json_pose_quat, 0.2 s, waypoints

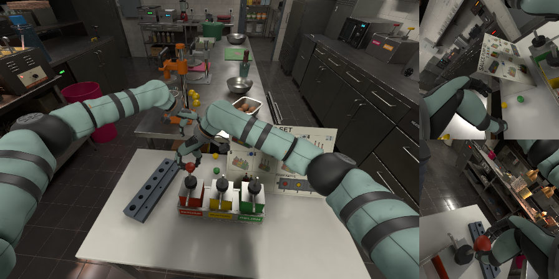R 439 112 282, -1 0 -100, -26 97 0, 25, tips 14 18 104, 19 57 105, 5 54 104. L 597 131 293, 0 0 -100, -50 87 0, 59, tips 13 -3 104, 20 -75 105, 5 -75 105. Base. Head 6 41. Camera 88 11 720, 74 7 -67, 10 -100 0
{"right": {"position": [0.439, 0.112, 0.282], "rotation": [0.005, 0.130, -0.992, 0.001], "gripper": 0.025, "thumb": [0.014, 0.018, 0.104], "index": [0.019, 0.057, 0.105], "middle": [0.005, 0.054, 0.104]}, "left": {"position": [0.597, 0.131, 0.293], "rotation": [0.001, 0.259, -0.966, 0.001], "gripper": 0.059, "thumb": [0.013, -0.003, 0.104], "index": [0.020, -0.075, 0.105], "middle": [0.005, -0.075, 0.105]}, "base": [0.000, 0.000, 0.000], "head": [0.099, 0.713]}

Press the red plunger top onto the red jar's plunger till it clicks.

{"right": {"position": [0.442, 0.117, 0.274], "rotation": [0.001, 0.130, -0.992, -0.002], "gripper": 0.011, "thumb": [0.014, 0.034, 0.100], "index": [0.019, 0.048, 0.103], "middle": [0.005, 0.048, 0.103]}, "left": {"gripper": 0.060}, "head": [0.099, 0.714]}
